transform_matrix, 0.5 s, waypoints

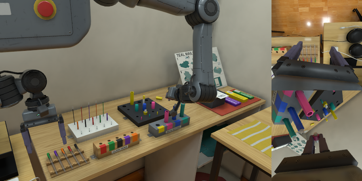R 158 -585 166, 87 -17 -47, 34 89 32, 19. L -11 -13 170, -24 -6 -97, 4 100 -7, 94. Base. Camera -661 -22 624, 83 -38 -40, -41 -91 2
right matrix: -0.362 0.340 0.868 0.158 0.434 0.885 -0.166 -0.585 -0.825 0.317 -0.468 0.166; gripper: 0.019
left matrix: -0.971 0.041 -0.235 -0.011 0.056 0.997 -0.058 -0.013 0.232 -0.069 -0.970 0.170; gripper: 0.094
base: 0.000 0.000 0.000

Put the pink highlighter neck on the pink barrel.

right matrix: -0.288 0.275 0.917 0.143 0.327 0.929 -0.175 -0.573 -0.900 0.249 -0.357 0.168; gripper: 0.009
left matrix: -0.971 0.041 -0.236 -0.011 0.056 0.997 -0.058 -0.013 0.232 -0.070 -0.970 0.170
